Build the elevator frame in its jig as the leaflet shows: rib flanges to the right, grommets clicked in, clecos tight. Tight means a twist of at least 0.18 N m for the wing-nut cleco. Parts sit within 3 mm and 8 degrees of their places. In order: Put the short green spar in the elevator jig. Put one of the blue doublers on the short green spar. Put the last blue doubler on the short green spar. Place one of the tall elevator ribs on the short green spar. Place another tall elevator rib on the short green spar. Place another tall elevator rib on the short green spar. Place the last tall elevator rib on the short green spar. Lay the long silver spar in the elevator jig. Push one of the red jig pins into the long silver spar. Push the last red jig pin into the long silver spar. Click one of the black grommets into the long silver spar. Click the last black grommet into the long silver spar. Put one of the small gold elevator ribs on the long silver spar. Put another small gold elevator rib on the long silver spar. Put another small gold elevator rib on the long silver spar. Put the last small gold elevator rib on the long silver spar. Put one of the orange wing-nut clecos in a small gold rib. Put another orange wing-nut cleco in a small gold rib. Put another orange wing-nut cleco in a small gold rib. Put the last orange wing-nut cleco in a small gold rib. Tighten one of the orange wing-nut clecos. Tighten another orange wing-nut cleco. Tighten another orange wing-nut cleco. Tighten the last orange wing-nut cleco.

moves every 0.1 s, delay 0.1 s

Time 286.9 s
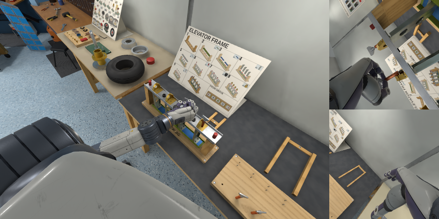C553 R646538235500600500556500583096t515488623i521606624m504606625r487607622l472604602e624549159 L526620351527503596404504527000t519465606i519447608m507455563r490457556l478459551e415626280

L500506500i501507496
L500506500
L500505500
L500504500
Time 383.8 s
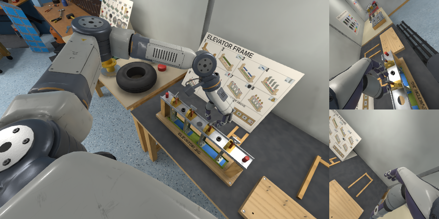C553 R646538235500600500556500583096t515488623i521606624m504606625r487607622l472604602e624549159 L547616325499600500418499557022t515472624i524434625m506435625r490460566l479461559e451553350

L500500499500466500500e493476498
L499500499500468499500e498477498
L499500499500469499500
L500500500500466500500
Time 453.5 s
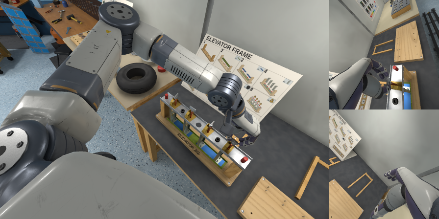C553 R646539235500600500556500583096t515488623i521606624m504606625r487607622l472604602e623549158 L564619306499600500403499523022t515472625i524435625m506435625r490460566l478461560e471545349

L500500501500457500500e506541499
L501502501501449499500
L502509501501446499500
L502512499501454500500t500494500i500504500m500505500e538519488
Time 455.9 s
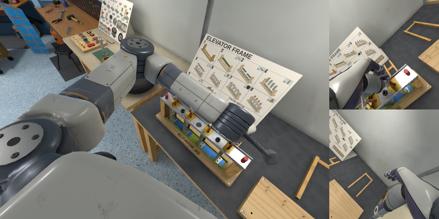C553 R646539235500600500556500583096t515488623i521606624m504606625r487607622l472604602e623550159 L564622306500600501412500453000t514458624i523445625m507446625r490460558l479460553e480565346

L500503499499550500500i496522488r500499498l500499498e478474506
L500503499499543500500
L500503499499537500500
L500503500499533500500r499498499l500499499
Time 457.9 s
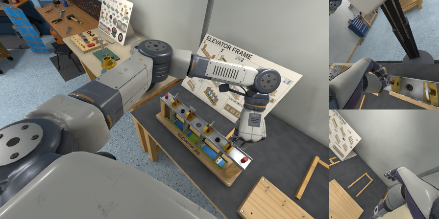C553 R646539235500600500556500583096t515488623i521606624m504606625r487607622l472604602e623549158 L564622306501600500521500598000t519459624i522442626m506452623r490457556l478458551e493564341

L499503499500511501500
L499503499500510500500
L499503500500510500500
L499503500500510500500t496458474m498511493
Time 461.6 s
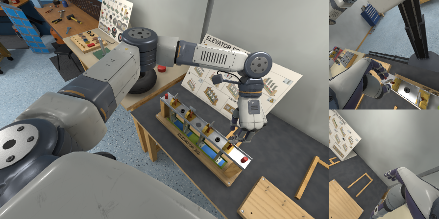C553 R646539235500600500556500583096t515488623i521606624m504606625r487607622l472604602e623550158 L561611310500600500486500599018t515470624i524437625m506436625r490460566l478461559e481557346

L490484512500467500500m500498501r500500501e461484507
L491487511500467500500e462485505
Re500500500 L491489511500467500500e465483502
L491492511500467500500e468480500
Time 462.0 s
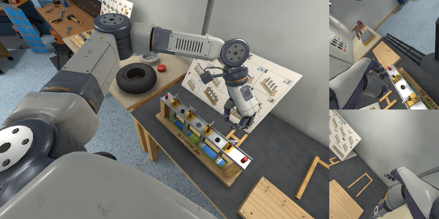C553 R646540235500600500556500583096t515488623i521606624m504606625r487607622l472604602e623550158 L556604316500600500441499581018t515470625i524436625m506436625r490460566l479461559e465550350

L490494511499467500500e471481498
L491493511499467500500e474479497
L492496509500468500500e480478496
L492497509500467500500e484478495
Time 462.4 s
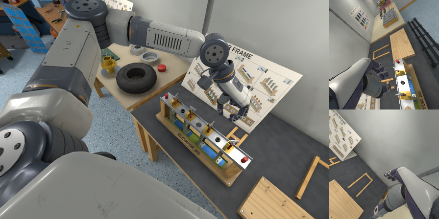C553 R646539235500600500556500583096t515488623i521606624m504606625r487607622l472604602e623549158 L552601320500600500410500544019t515470625i524436625m506436625r490460566l479461559e452541349

L492498509500467500500
L491499509500466500500
L491500510500466500500
L490502512500466500500
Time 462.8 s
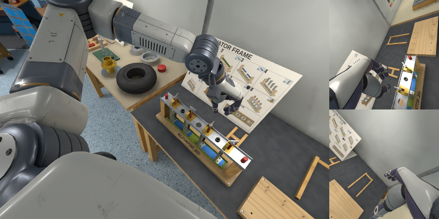C553 R646540235500600500556500583096t515488623i521606624m504606625r487607622l472604602e623550158 L549600324500600500400500497019t515470625i524436625m506436625r490460566l479461559e447534347

L490503512500467500500
L488505513500467500500e504499500
L487508515500467501500e507500501
L484514518500467501500e507505502
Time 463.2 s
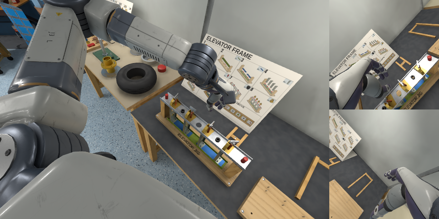C553 R646539235500600500556500583096t515488623i521606624m504606625r487607622l472604602e623550158 L544601329500600500414500450019t515470625i524436625m506436625r490460566l479461559e446533347

L480521520500467500500e506509502
L478526523500468500500
L478528523500472501500
L483527518500480501500
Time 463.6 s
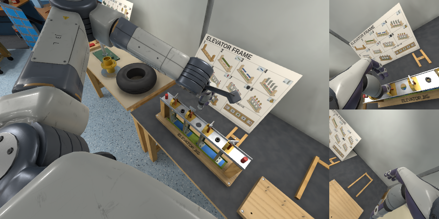C553 R646540235500600500556500583096t515488623i521606624m504606625r487607622l472604602e623550158 L536609338501600500447500415019t515470625i524436625m506436625r490460566l479461559e448537348

L490524511500488500500
L495520504
L498515501500498501500
L500508500
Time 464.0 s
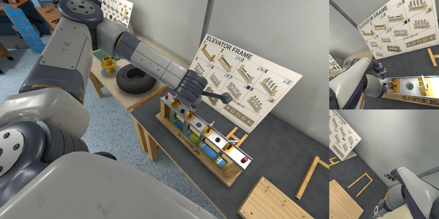C553 R646539235500600500556500583096t515488623i521606624m504606625r487607622l472604602e623550158 L531619343501600499465500406019t515470625i524436625m506436625r490460566l479461559e448543349

L501503500
hold
hold
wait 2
L500500499
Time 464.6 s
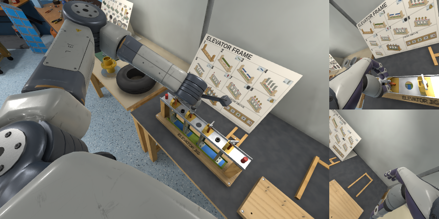C553 R646540235500600500556500583096t515488623i521606624m504606625r487607622l472604602e623550158 L531621343500600499466499406019t515470625i524436625m506436625r490460566l479461559e449545349

hold
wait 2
L500493500500520499500t500501500i500499500m500499500e480491496
L500488500501539499500t500494500i500504500m500505500e460487493
L499495501501547499500m500505500e459493491
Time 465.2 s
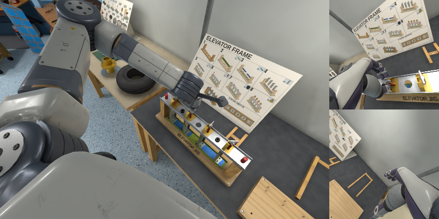C553 R646540235500600500556500583096t515488623i521606624m504606625r487607622l472604602e623550158 L531620343500600499448500414020t515471625i524436625m506435625r490460566l479461559e446543349

L498508500500546500500e468498493
L499509501500540500500t500496500i500505500m500505500e480499494
L501504501500533499500e485500496
L501500501500529499500t500496499i500501500m500501500e492497497
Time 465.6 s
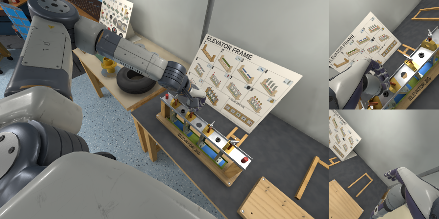C553 R646539235500600500556500583096t515488623i521606624m504606625r487607622l472604602e624549158 L531621343499600500408500460008t516464625i524441626m507442625r490460566l479461559e434541346

L500500500500527499500t501486495i499505498m499504498r500500498l500499499
L500500501500526500500t501478491i498509496m499507496r500500497l500500497
L500500501500526500500t501483493i498509497m499506497e501507501
L501500501500528500500t501487495i498509496m500505497r500500497l501500497e496524502
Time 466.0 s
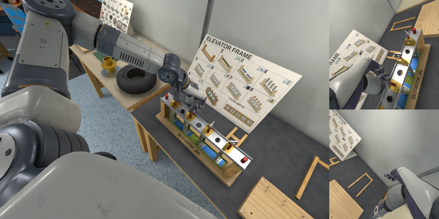C553 R646540235500600500556500583096t515488623i521606624m504606625r487607622l472604602e623550158 L531622343500600500400500498001t516459623i523442625m506445624r490460564l479461557e433538345

L501500501499531500500i499510496m500506497r500500497
L501500500500533500500t501486495l501499498
L501500499500537499500t500484494m500506497r500500497l500500498
L501500499500545500500l500500498e524516507
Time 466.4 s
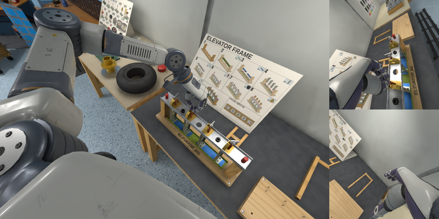C553 R646539235500600500556500583096t515488623i521606624m504606625r487607622l472604602e624549158 L531621343500600500409500542000t517459623i524443625m506446623r490460561l479460555e433547346

L501500499499552500500t500485494i498509497r500499497l500500498
L501500499499555501500t499487495i498508497l500499498e546510508
L501500499500556501500t499488496m500505498r500499498
L501500498501557501500t499489496i498507498m500504498l500499499e553501503
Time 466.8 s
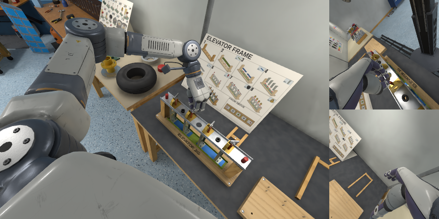C553 R646539235500600500556500583096t515488623i521606624m504606625r487607622l472604602e623549158 L531621343501600500462500593000t517459623i524443625m506446624r490459558l479460552e446553349

L501500498501557501500t499490496r499499499l500499499
L501500499501557501500t498491496i499506498m499503498e548498497
L500500499501557501500t499494498i500504499m500502499r500499499
L500500499501557501500t500498499i500501499m500500501r501500500e538494494
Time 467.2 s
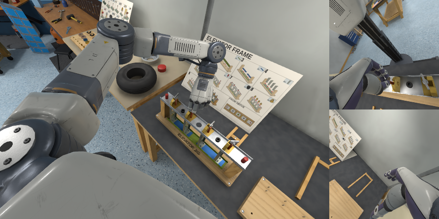C553 R646539235500600500556500583096t515488623i521606624m504606625r487607622l472604602e623549158 L531621343501600500543499590000t517460624i523443625m506447623r490458557l478459551e466554349

L501500499501550502500t500501500i500498500m501498501l500501501
L501500499501530502500t499503500i500496500m500496500r500501501
Lt498508500i500494500m500492500r500501501
Lt497511501i500493500m500491501r499500503l501502502
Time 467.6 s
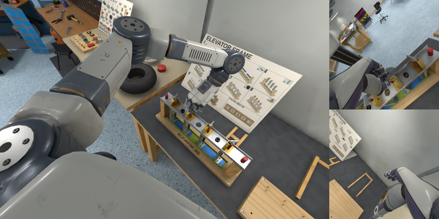C553 R646540235500600500556500583096t515488623i521606624m504606625r487607622l472604602e623550158 L531621343501600499585500553006t518462624i524439625m507444624r491459557l478460552e477552348

Li500495500m500493501r500501504l501501505
L499500501t499505500i500499500m500496501
Lt499501500r500501505l500500503
L499500501r500500504l500500502
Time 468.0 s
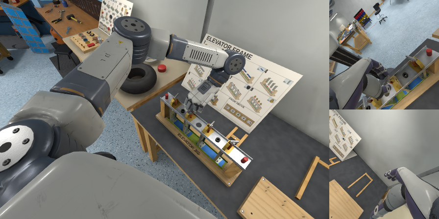C553 R646539235500600500556500583096t515488623i521606624m504606625r487607622l472604602e623550158 L531621343500600500585500553022t516472624i524433625m507436625r491460561l479461556e478552347

Li500501500m500499500l500500502
Lr500500502
Ll500500502
hold
hold
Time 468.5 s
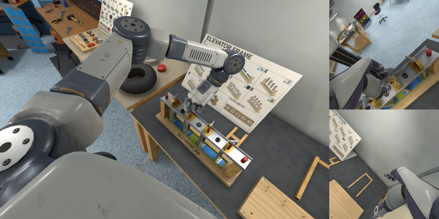C553 R646539235500600500556500583096t515488623i521606624m504606625r487607622l472604602e623550158 L531621343500600500585500553022t515472624i524435625m507435625r490460566l478461559e478552347

Re500500500 L500495499500484500500e492497502
L500488499500460499500e480498505
Re500500500 L500489501500446499500e468499506
L498495501500443500500e462503506
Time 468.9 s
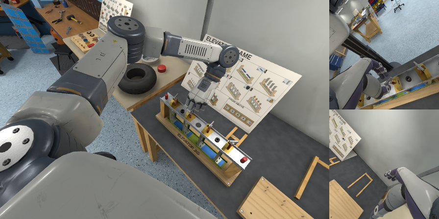C553 R646540235500600500556500583096t515488623i521606624m504606625r487607622l472604602e623550158 L531619343500600501560499580022t515472624i524435625m507435625r490460566l478461560e473553348

Re500501500 L498499500500442500500e455503504
L500499500500442499500
Re500501500 L500500500500442499500e447498499
L500499499499441499500
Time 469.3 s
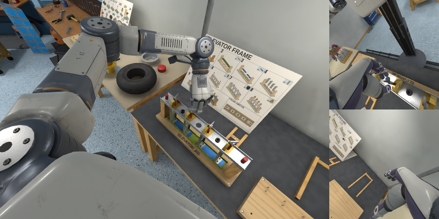C553 R646540235500600500556500583096t515488623i521606624m504606625r487607622l472604602e623550158 L531618343499600501480499598022t515472624i524435625m507435625r490460566l478461560e456553350

L500499499500443499500e452492493
Re501501501 L500500500500445499500e458486491
L500499500500452498500
L500499499500462498500
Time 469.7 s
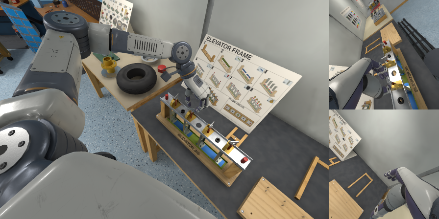C553 R646540235500600500556500583096t515488623i521606624m504606625r487607622l472604602e623549158 L531618343499600500415499552022t515472624i524435625m507435625r490460566l478461560e437548347

L501499499500468499500e490475494
L501500500500470500500
L501500499500471500500e499482497
L500500498500472500500e495502499
